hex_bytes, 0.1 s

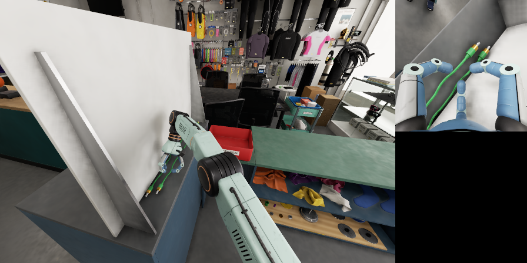R -143 513 474, -23 85 -48, -96 -26 -1, 36, tips 0 -26 133, 22 13 133, -22 13 133. Base. Head -17 32. Camera 562, 0 53 85, 100 0 0

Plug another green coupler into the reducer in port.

83782A85C800800800BEC800800800800800800800800800800800800800800
